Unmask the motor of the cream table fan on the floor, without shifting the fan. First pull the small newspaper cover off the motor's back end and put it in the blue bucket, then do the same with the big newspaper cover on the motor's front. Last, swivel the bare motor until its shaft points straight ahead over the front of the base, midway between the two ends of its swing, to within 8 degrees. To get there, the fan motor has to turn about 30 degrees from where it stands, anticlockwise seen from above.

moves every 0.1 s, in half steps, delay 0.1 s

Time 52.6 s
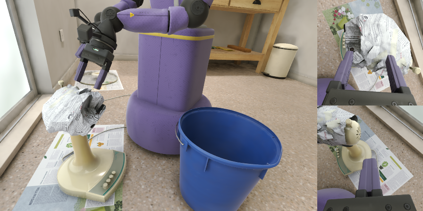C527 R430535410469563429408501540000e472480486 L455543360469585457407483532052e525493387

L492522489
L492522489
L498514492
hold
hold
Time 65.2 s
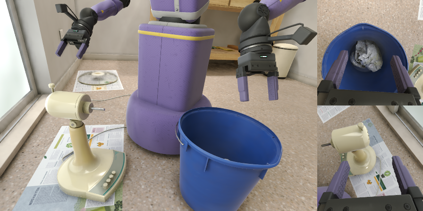C527 R427533398484563424402501522068e457481481 L560536338512586451403500477068e594463386

hold
hold
hold
hold
hold
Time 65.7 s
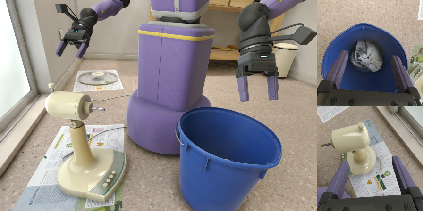C527 R427533398484563424402501522068e457481481 L560536338512586451403500477068e594463386

done
